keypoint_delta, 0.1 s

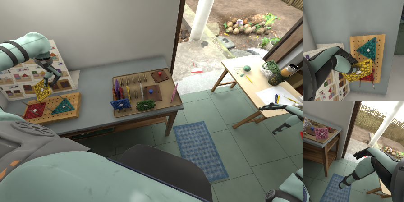R 450 442 176, -43 91 0, 0 0 100, 81, tips 13 -10 103, 18 89 104, 3 90 105. L -539 447 376, -54 54 -65, -20 -83 -52, 2, tips 12 -32 105, 18 -46 106, 3 -47 105. Base. Head 20 54. Camera 618, -2 85 52, 100 3 0

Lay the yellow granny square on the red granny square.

R500500500t500500500i500500500 L461526476480467499478463489t501490497i499507497m500502499
